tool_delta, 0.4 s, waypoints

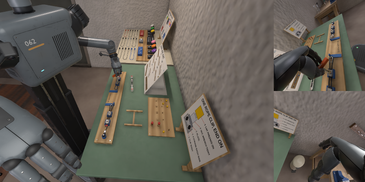R -164 262 106, 0 100 0, 88 0 -47, 96, tips 17 -13 122, 29 106 123, 6 107 125, -18 107 121. L -160 661 915, 1 100 0, -52 0 86, 12, tips 17 -31 124, 25 -63 125, 6 -56 125, -13 -40 67. Base. Camera 794, 1 68 73, 100 -2 0

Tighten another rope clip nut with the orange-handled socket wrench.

R500500500 L501500503501500589488t501479493i499509497m500507495r500500496 B500500500
